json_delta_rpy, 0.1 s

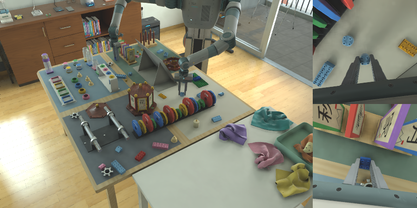R 235 -707 811, 0 0 -100, 63 77 0, 31. L 649 -54 816, 0 0 -100, 11 -99 0, 30. Base. Camera 2236 82 2024, -75 -16 -64, -20 98 0

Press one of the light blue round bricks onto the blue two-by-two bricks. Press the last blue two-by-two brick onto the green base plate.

{"right": {"position": {"x": -0.1, "y": 0.3, "z": 9.5}, "grip": 0.16}, "left": {"position": {"x": -2.0, "y": 16.6, "z": 18.2}, "grip": 0.00}}
